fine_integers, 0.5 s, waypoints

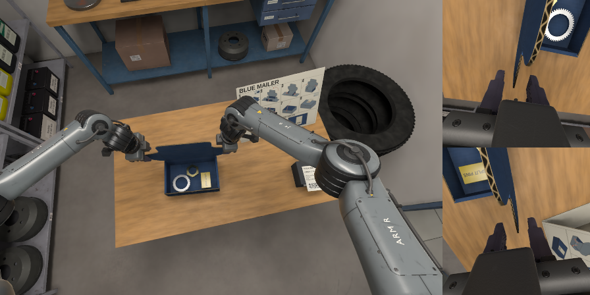R 524 23 215, 6 11 -99, 97 21 9, 36. L 456 334 215, 10 -7 -99, -97 -21 -9, 37. Base. Camera 216 6 997, 36 4 -93, 11 -99 0
52366,2271,21504,-19558,-24301,-1927,3619,45646,33437,21512,-24239,19669,-1934,3687,0,0,0

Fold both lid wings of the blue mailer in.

52644,2674,18694,-19581,-24299,-1942,19,45970,33430,18719,-24237,19657,-1951,0,-12,-2,0
